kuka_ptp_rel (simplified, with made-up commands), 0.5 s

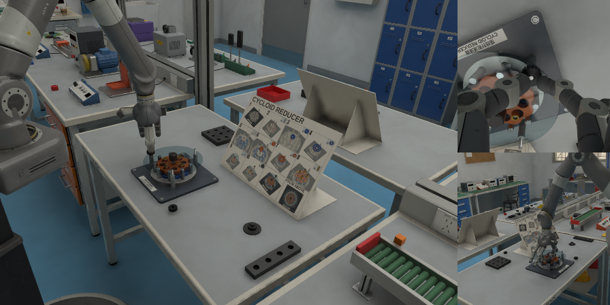R joints -5 34 -14 122 10 30 -70, 505 -56 105, 1 -1 -100, 76 65 0, 6, tips 0 -16 172, 30 107 170, 0 14 175, -30 104 172. Torso joints 833. Base. Camera -372 -853 722, 77 41 -48, 48 -88 2

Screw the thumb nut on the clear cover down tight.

GRIP(47.9)
SET_thumb({thumb_x 0.0, thumb_y -21.8, thumb_z 3.5})
SET_index({index_x 0.0, index_y 10.7, index_z -8.8})
SET_middle({middle_x 0.0, middle_y 17.7, middle_z 3.8})
SET_ring({ring_x 0.0, ring_y 8.0, ring_z -7.4})
